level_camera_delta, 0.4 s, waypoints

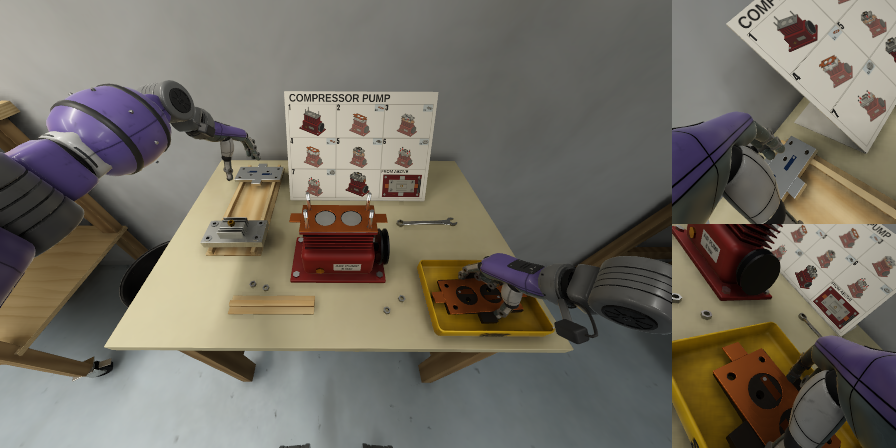R 306 453 210, 0 100 1, -44 -1 90, 53, tips 15 0 125, 15 92 125, 6 45 62, -10 43 56. L -258 354 540, 1 100 1, -44 1 -90, 93, tips 15 7 124, 21 -101 126, 4 -101 126, -12 -101 122. Base. Head 0 48. Camera 476, 0 74 67, 100 0 0

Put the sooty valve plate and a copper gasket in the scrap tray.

R500505500500501500503t500498500i500503500m500500500r500500500 L500500500500500500499t500499500m500500500r500500500 B500500500
